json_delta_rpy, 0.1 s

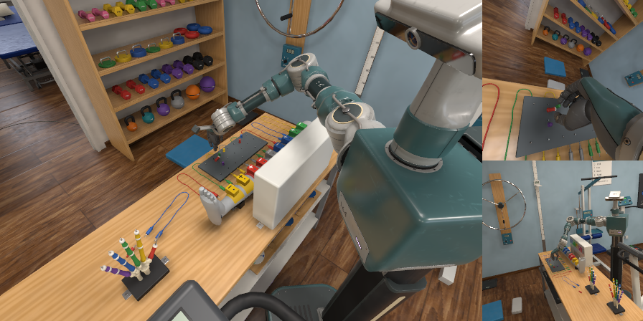R 412 -575 885, 2 1 -100, 32 -95 0, 18, tips 15 30 124, 22 63 125, 4 63 126, -13 64 121, -28 66 110. Base. Camera 340 265 1577, -4 -73 -68, -100 6 -1

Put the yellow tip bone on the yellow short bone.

{"arm": {"position": {"x": -8.6, "y": -20.1, "z": -7.9}, "rotation": {"roll": -0.3, "pitch": 0.4, "yaw": -2.1}}}
